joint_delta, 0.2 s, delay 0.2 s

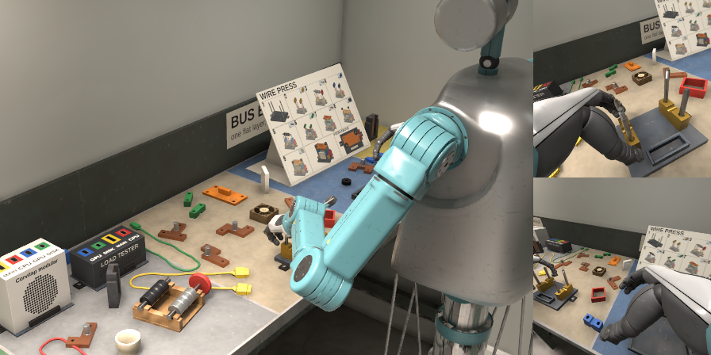R joints -21 55 11 128 68 -49 32, 362 -270 182, 0 58 -82, 100 1 0, 76, tips 15 1 124, 24 92 125, 7 93 126. L joints 21 33 -52 107 15 -51 69, 431 80 54, 1 -44 -90, -100 -2 -1, 72, tips 15 -3 125, 24 -90 125, 6 -90 125. Torso joints 432. Base. Camera -477 1339 1002, 56 -70 -44, -78 -62 1

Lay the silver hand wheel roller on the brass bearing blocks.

R500500500500500500500499t500500500i500501500m500500500 L541521529605555384502501t500500500i500500500m500500500 B500500500
